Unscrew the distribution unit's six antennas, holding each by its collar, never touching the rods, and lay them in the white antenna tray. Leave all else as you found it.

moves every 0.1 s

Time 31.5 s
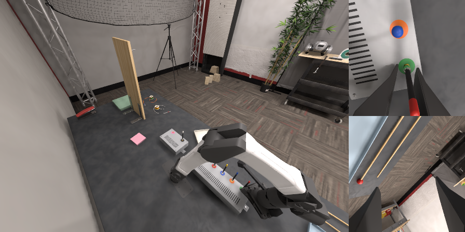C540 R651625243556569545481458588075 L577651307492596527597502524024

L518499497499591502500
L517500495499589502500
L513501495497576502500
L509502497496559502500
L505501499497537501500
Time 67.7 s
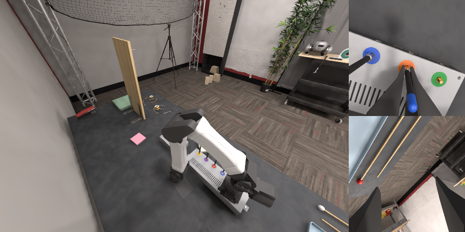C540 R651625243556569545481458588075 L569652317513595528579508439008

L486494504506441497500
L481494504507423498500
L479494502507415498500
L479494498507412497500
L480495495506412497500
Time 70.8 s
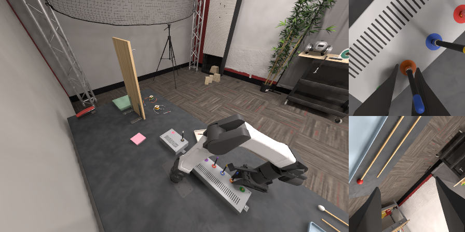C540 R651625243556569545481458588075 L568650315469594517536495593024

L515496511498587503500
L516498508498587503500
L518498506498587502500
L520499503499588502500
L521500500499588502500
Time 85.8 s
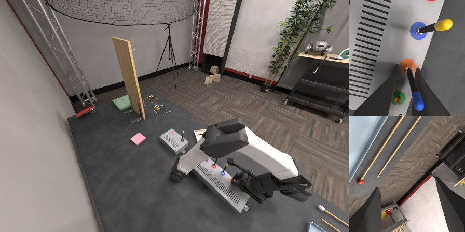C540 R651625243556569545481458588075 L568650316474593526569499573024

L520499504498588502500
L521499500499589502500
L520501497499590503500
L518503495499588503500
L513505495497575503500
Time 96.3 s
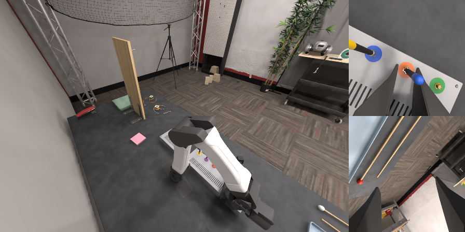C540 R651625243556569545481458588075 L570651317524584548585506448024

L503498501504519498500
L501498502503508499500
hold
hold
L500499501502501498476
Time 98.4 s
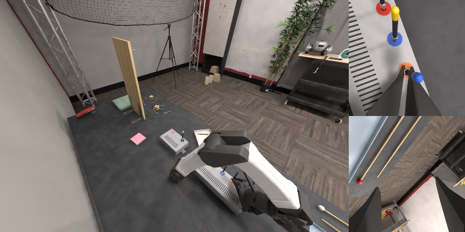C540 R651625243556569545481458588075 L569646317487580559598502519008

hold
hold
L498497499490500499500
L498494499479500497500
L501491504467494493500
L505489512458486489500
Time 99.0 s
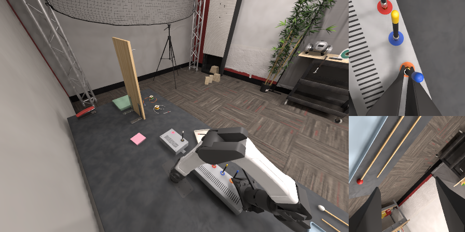C540 R651625243556569545481458588075 L569646317485583554598505520008

L505490525457475486500
L504497538460468486500
L500507547466466484500
L499513552471466481500
L498516554475468477500
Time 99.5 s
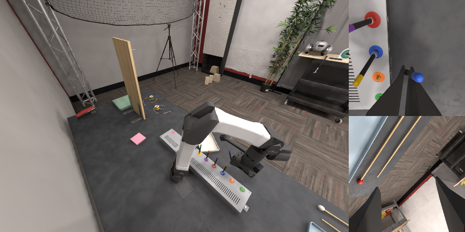C540 R651625243556569545481458588075 L569643334491599507582503557008

L500515555477469474500
L503512556479470472500
L505511557479471470500
L506513557479471470500
L505516557479470469500
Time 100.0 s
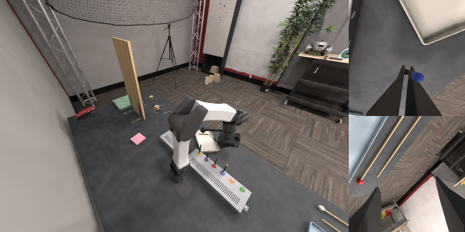C540 R651625243556569545481458588075 L565648355515598488553502585008

L506515559481469467500
L508514562484469465500
L508518561487472466500
L507521557491475469500
L506524543494482476500
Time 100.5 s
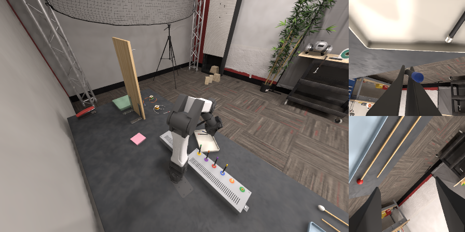C540 R651625243556569545481458588075 L562654381555583487512507599008

L504525527497488484500
L503522511497494491500
L503517501497497495500
L502511498497499497500
hold
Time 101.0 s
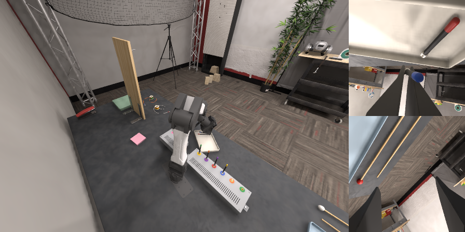C540 R651625243556569545481458588075 L561660387564576492502509600008

L502506497
hold
L502507497
L503514497499501498500
L505521498500503498500
L505524496
L503523496
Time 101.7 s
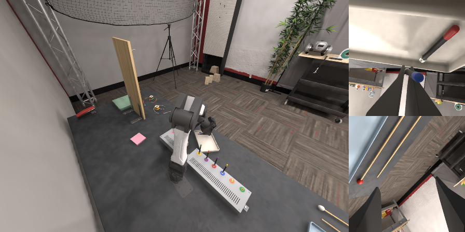C540 R651625243556569545481458588075 L562663387565576491503508600008

L502517496499502499500
L502511496499502499510
L503508497499502499509
L502508496
hold
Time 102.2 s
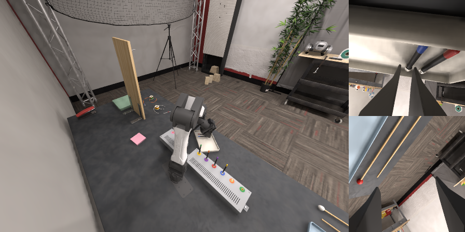C540 R651625243556569545481458588075 L562666387565576491503509600017

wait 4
L502491499500501498500
L502477499501501499500
L495468490500504504500
L488460479500509510510
L482453466505518517500
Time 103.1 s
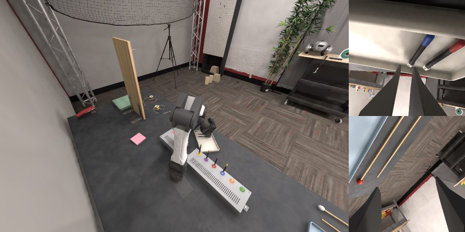C540 R651625243556569545481458588075 L561664385564576489504511599017

L476452453509528524500
L474455442512535528500
L474457440515538529500
L475458443517541527500
L477458447519542525500
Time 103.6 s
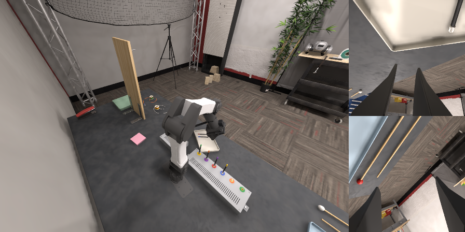C540 R651625243556569545481458588075 L558647367539590482539502592027

L478458451520544522500
L481458454521545518500
L482458454522546515500
L484459454522546512500
L487460454522547509500
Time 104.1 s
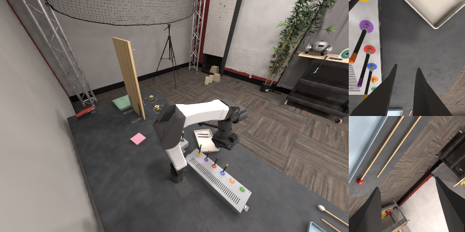C540 R651625243556569545481458588075 L556636350516598488578495562027

L490463456522546507500
L493472457523546507500
L497483458525547507500
L508502459527548505500
L518520463528550502500
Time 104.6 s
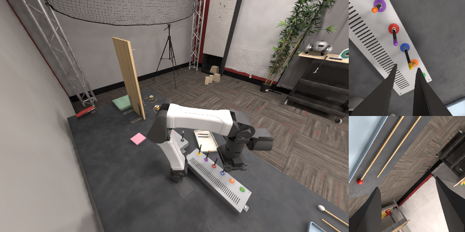C540 R651625243556569545481458588075 L556626327508599506600492499027

L522538474528549500500
L522550486527547498500
L519549501523539497500
L517543512518530497500
L515536517513519498500
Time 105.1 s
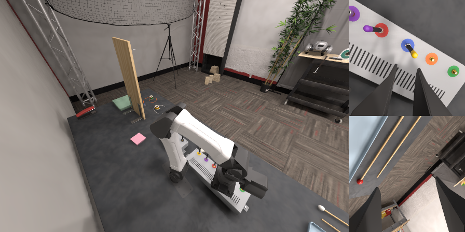C540 R651625243556569545481458588075 L558643321511595528586505449027

L514529517508512499500
L512523514503506499500
L510520509500503500500
L506516505499502501500
L502513503499501502500
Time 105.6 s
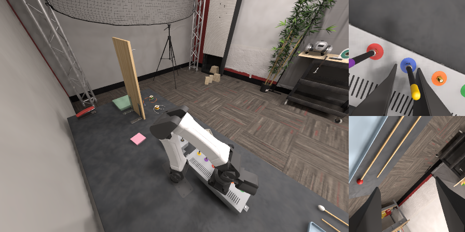C540 R651625243556569545481458588075 L560651326512594532582509443027

L500510501
hold
hold
L498507500499501502473
hold
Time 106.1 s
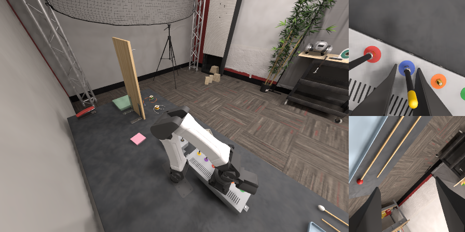C540 R651625243556569545481458588075 L560652326512594532582508443027

hold
hold
L497506501499497501500
L496499502502482498500
L493492504504463495500
L487491504505441496500
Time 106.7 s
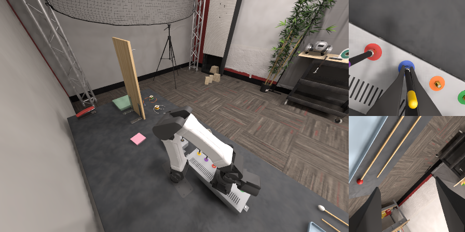C540 R651625243556569545481458588075 L561652326510594534588508453008

L481493503505424497500
L480493500506416497500
L480493497506413497500
L481493494507413498500
L482494491507413499500
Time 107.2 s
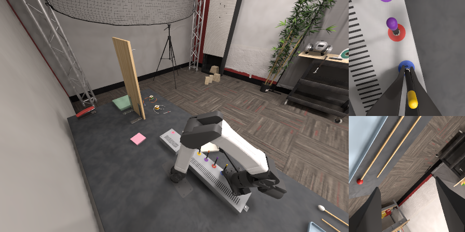C540 R651625243556569545481458588075 L560650326482592535593504537008

L484495488508413499500
L487495486507413500500
L490496484508413501500
L493497483507413501500
L497498483506413499500
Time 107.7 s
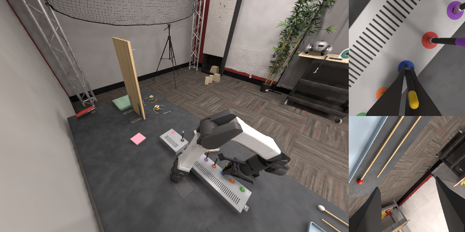C540 R651625243556569545481458588075 L559650325462591513525497597008

L502500483505413496500
L506501483505412495500
L509501484505414495500
L509502487504426495500
L508502491503441495500
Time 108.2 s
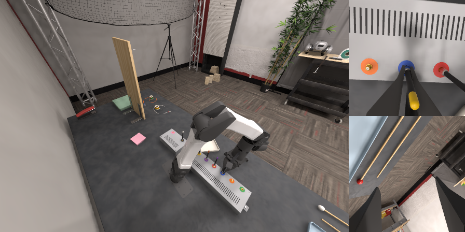C540 R651625243556569545481458588075 L558651323467593484438491578008

L506500494502463496500
L504499497501481497516
L503498497
hold
hold
L500497498499502498500
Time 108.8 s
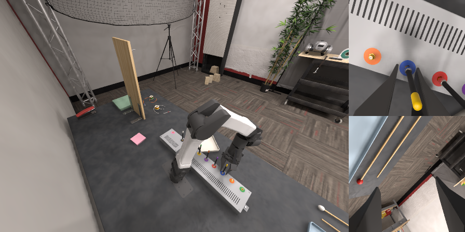C540 R651625243556569545481458588075 L559651323471593479423490563024

L495495502498518502500
L490492506497539505500
L491490510495559507500
L495491513494575507500
L499495515494582506500
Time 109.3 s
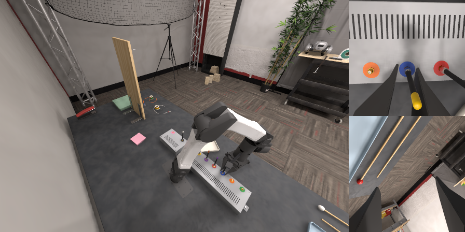C540 R651625243556569545481458588075 L558649323462592491459492591024

L502497516494584504500
L506496517495585502500
L511495516496586501500
L514496515497586501500
L516498512498586501500
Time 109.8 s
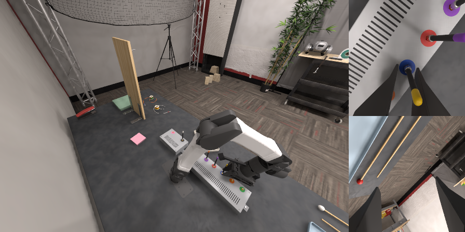C540 R651625243556569545481458588075 L559649325467592521549498587024

L516499510498586502500
L518500507498587502500
L520502505499587503500
L520503502499587503500
L519504499498588504500
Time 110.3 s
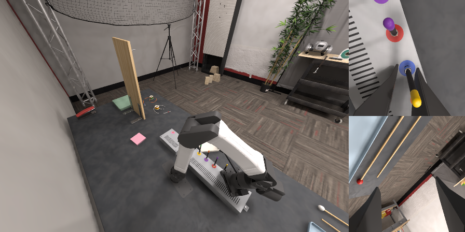C540 R651625243556569545481458588075 L560651326492592537599505511024

L518505496498586505500
L513507495496575504500
L508507495496558503500
L503505498497537502500
L500503499498518501500
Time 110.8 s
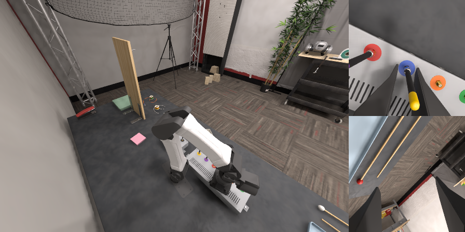C540 R651625243556569545481458588075 L560653326512594531583507445024

L499503499499507501500
L499503500
hold
hold
L498503500499500501476
hold
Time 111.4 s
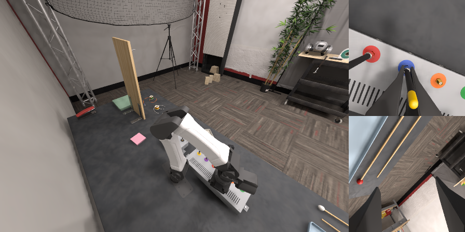C540 R651625243556569545481458588075 L560652326513594531581508442009

hold
hold
L497500501500491499500
L495494503504473496500
L490492504506452495500
L483493503506431497500
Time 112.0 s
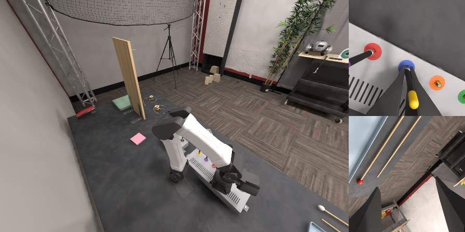C540 R651625243556569545481458588075 L561652326511594533588507452008

L480493502506419498500
L479494499506414498500
L480494495506413498500
L481494493507413499500
L483495490507413499500
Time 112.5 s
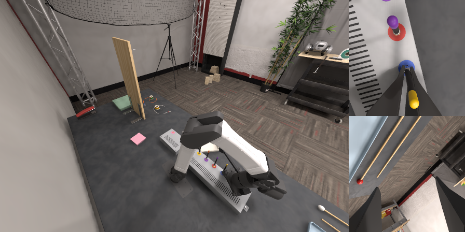C540 R651625243556569545481458588075 L560650326482592536593504537008

L485496488507413500500
L487497485507413500500
L490498484507413501500
L494499483506413500500
L499499482505413498500
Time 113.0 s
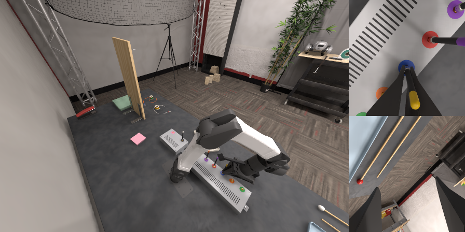C540 R651625243556569545481458588075 L559650325463592516534497594008

L503500482504412496500
L507501483504412497500
L509502485504419496500
L508502488503432495500
L507502491502452496500
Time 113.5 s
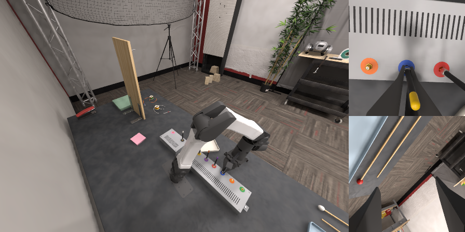C540 R651625243556569545481458588075 L559651323465593486444492583008

L504500494501472497500
L502499496500487498516
hold
hold
hold
L498497499498509500500
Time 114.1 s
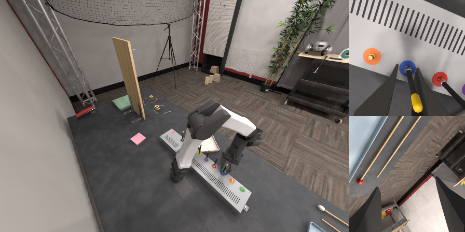C540 R651625243556569545481458588075 L559651323471593479423490563024

L493494503497528504500
L491491508496549506500
L494490511494568507500
L498492514494579506500
L500495516494584505500
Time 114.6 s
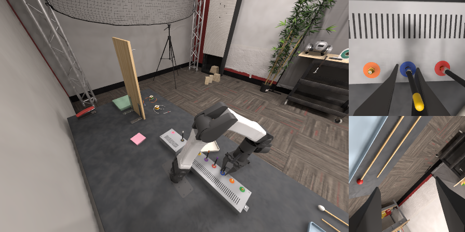C540 R651625243556569545481458588075 L559650323462592491459492591024

L504495517495585503500
L508494517496586502500
L513495516497586501500
L515497514497586502500
L516499511497586502500
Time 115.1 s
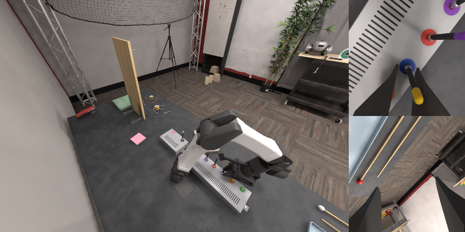C540 R651625243556569545481458588075 L560649325465592519541497591024

L516499509498587503500
L518501506498587503500
L519502503499587503500
L519503500498588504500
L519504497498589504500
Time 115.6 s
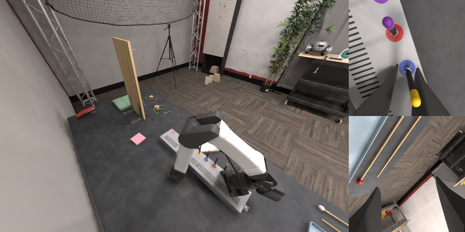C540 R651625243556569545481458588075 L560651326491592537599505511024

L515505495497581504500
L510506496495567503500
L505505497496547503500
L502504500498526502500
L500504500499512501476
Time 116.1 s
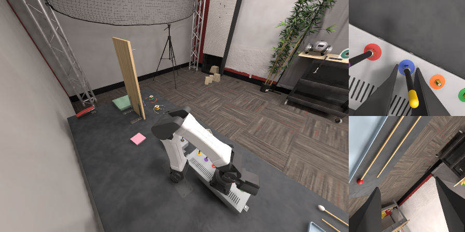C540 R651625243556569545481458588075 L560652326512594531584507447024

L499504500499504501500
hold
hold
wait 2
L497497502502482497500
L494492503505463495500
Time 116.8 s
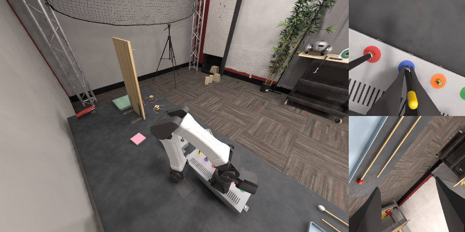C540 R651625243556569545481458588075 L560652326513594532583507444008

L488491503506440496500
L482493502506423497500
L480493500506416497500
L480493496506414497500
L481493493506413498500
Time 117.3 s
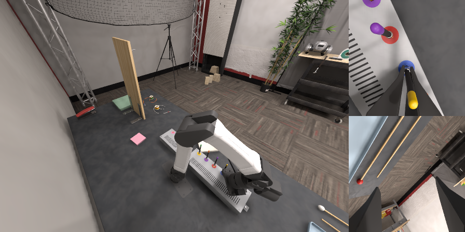C540 R651625243556569545481458588075 L560650326491592538599506510008

L482494491507413499500
L485495488507413499500
L487495487508413499500
L490496485508413500500
L493497483507413501500
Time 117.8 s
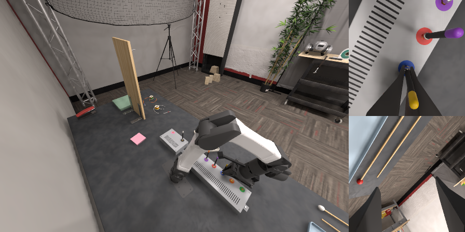C540 R651625243556569545481458588075 L559650325464591519543498590008

L497498482506413499500
L502499482505413496500
L506501482505412496500
L509502483505414496500
L509502486505425495500
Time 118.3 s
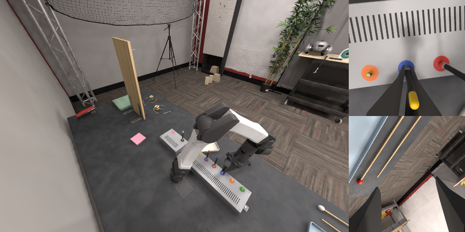C540 R651625243556569545481458588075 L559650324462592491460493591008

L508502490504440495500
L505501493502462496500
L503499496501480497516
L502498497
L502498497499496498500
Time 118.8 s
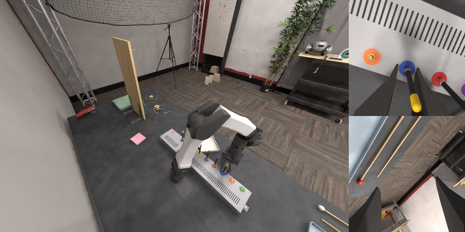C540 R651625243556569545481458588075 L559651323471593479423490563024

hold
L500498498499502498500
L496496501498519502500
L491494506497539505500
L492492510495559507500
L496492513494574507500
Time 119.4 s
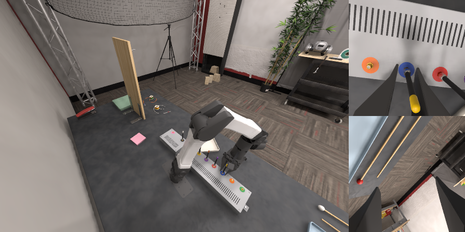C540 R651625243556569545481458588075 L558650323466593484438491578024

L499495516494582506500
L502496517494585504500
L506496516495586502500
L511495515496586501500
L515496513497586502500
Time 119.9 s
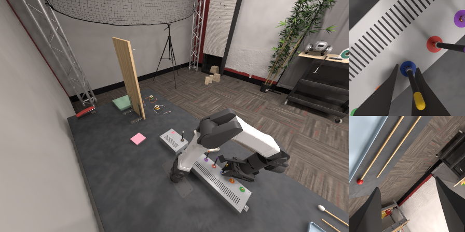C540 R651625243556569545481458588075 L559650324464592516532497595024

L517498511497586502500
L517499510498586502500
L518500508498586502500
L518501506498587503500
L519501503499588503500
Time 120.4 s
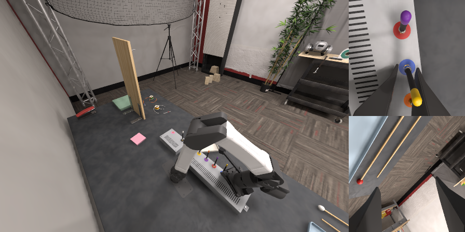C540 R651625243556569545481458588075 L560651326486592536595503529024

L518503500498589504500
L517505497498587505500
L513507496496574504500
L508507496496558504500
L503505498497536502500
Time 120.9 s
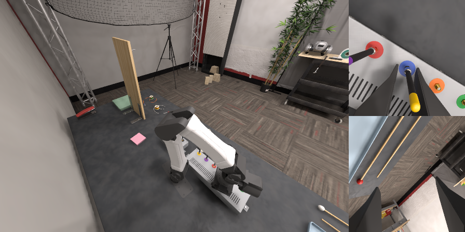C540 R651625243556569545481458588075 L560653326510594532586508450024

L500503500498518501476
L499503500499507501500
L498503501
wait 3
L497497503502482498500
L495492504506463495500
